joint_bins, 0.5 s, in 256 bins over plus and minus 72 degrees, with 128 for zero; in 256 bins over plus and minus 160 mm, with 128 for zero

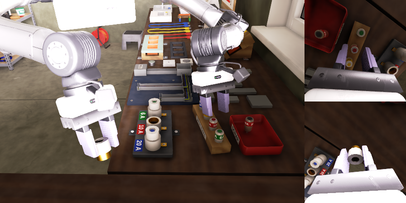R joints 87 17 -94 66 -105 66 -155, 710 -79 148, 38 9 -92, 44 -89 10, 34. L joints 56 38 -57 96 -131 87 45, 606 228 90, 36 0 -93, -1 -100 0, 37. Torso joints 303. Base. Camera 1066 -76 454, -81 23 -53, 30 95 -4

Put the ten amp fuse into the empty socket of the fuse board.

128 128 128 128 128 128 128 0 124 127 126 125 125 123 127 99 128 128 128 128
